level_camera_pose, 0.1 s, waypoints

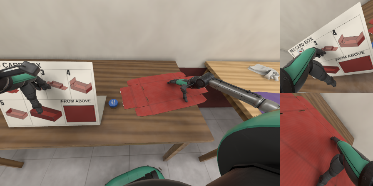R 267 511 466, 2 100 1, -42 1 91, 96, tips 15 -37 105, 26 139 101, -5 149 106, -18 141 102, -31 125 83. L -347 317 248, 0 100 0, 34 0 -94, 96, tips 15 12 123, 21 -106 124, 4 -106 125, -13 -107 122, -28 -104 102. Base. Head -20 42. Camera 1306, 3 74 67, 100 -4 0
R567628366502600501458501591096t500500500i500500500m500500500r500500500l500500500 L413579312500600500534500406096t500500500i500500500m500500500r500500500l500500500 B500500500 E500500

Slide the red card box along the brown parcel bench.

R570629361503600499459502591096m499492508r501499501l500500501 E497501
